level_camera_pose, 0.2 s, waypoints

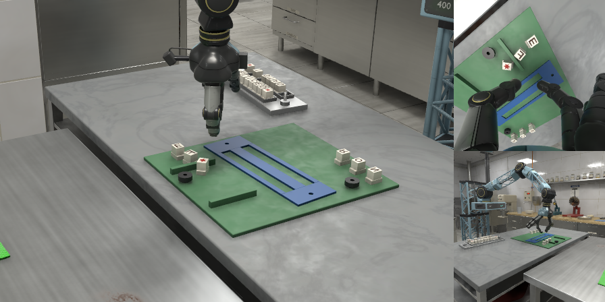R -12 593 1427, 2 99 12, 10 -13 99, 30, tips 0 -28 176, 30 124 157, 0 26 178, -30 124 157. Camera 702, 1 42 91, 100 -2 0
R497648607502599512510487599030t500500500i500500500m500500500r500500500

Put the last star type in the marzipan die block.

R492651597503599511523488597030m500499500r500499501
